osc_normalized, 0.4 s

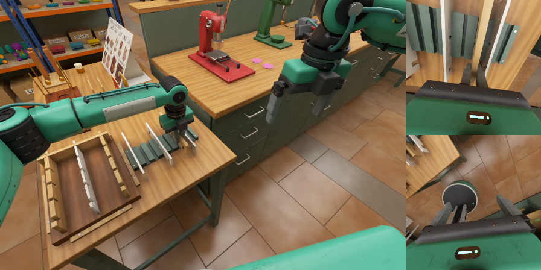R 405 -296 306, 0 0 -100, 0 -100 0, 110. L 617 -37 64, 0 0 -100, 37 -93 0, 12. Base. Camera 135 -20 570, 68 -15 -72, -22 -98 0

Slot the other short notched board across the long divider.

[0.000, 0.000, 0.000, 0.000, 0.000, 0.000, -1.00, -0.111, 0.170, 0.333, -0.001, 0.002, -0.287, 1.00, 0.000, 0.000, 0.000]
